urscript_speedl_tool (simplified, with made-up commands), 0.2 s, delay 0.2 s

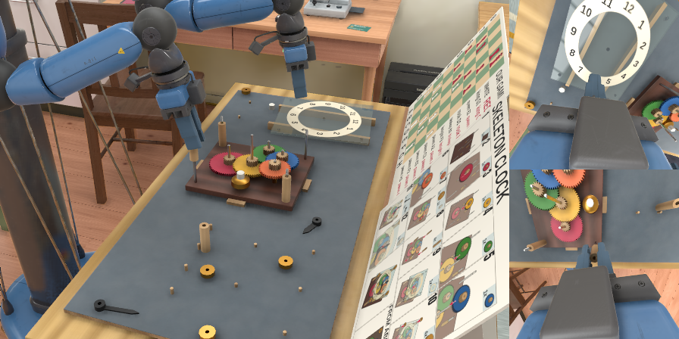R -116 557 928, 25 97 -4, -15 0 -99, 16. L 108 595 1208, 17 98 -5, 2 -6 -100, 0. Base. Camera 685, 0 56 83, 100 0 0

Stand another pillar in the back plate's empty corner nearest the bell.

right: speedl(in_tool([-0.027, -0.004, 0.098, 0.00, 0.00, 0.00]), a=5)
right: rq_move(254)
left: speedl(in_tool([0.000, 0.000, 0.000, 0.00, 0.00, 0.00]), a=5)
left: rq_move(255)
set_base([0.000, 0.000, 0.00])
